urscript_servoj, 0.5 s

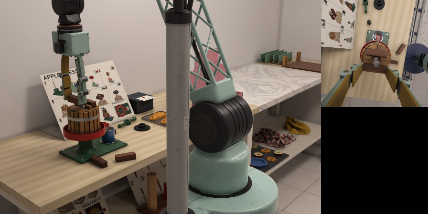R joints -6 21 114 0 45 91, 670 66 245, 0 0 -100, -100 -9 0, 77. Torso joints 64. Base. Camera -640 832 683, 70 -64 -31, -68 -73 -1
servoj([-0.1021, 0.3694, 1.9817, 0.0040, 0.7889, 1.5846])
rq_move(144)
set_torso([0.064])
set_base([0.000, 0.000, 0.0000])

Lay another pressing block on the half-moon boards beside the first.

servoj([-0.0953, 0.3815, 1.9952, -0.0003, 0.7632, 1.5809])
rq_move(158)
set_base([0.000, 0.000, -0.0001])
